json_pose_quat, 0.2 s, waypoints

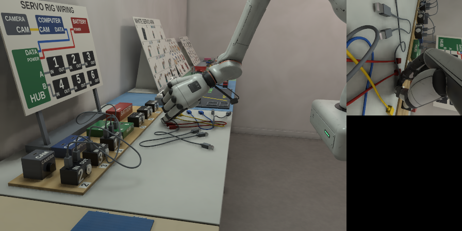R 658 -200 26, 66 -33 -67, 44 90 0, 0, tips 29 57 174, 32 85 178, 8 53 98, -14 52 85, -30 52 79. Base. Camera 396 857 344, 21 -94 -28, -97 -22 1
{"arm": {"position": [0.658, -0.200, 0.026], "rotation": [0.394, 0.208, 0.891, -0.091], "gripper": 0.000, "thumb": [0.029, 0.057, 0.174], "index": [0.032, 0.085, 0.178], "middle": [0.008, 0.053, 0.098], "ring": [-0.014, 0.052, 0.085], "little": [-0.030, 0.052, 0.079]}, "base": [0.000, 0.000, 0.000]}

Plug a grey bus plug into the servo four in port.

{"arm": {"position": [0.658, -0.200, 0.052], "rotation": [0.393, 0.208, 0.891, -0.091], "thumb": [0.032, 0.064, 0.172], "index": [0.031, 0.079, 0.176], "ring": [-0.014, 0.051, 0.086], "little": [-0.029, 0.052, 0.079]}}
